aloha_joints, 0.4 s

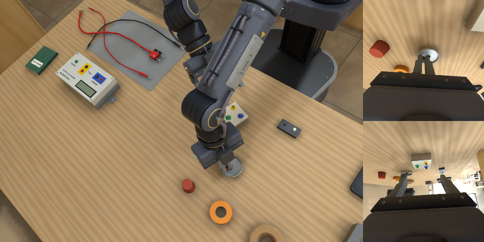R joints 0 68 38 83 -27 21 -46, 535 169 869, 13 74 -66, -98 17 0, 88. L joints -10 70 -34 49 -4 60 79, 666 296 808, 5 27 -96, -98 18 0, 7. Torso joints 483. Camera 800 460 1519, -18 -43 -89, -73 66 -17
[-0.168, 1.223, -0.599, 0.854, -0.073, 1.041, 1.377, 0.06, 0.007, 1.188, 0.666, 1.444, -0.470, 0.374, -0.809, 0.80, 0.483]

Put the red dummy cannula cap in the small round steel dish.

[-0.166, 1.227, -0.599, 0.851, -0.073, 1.039, 1.378, 0.00, 0.078, 1.004, 0.736, 1.574, -0.420, 0.437, -0.783, 1.00, 0.483]
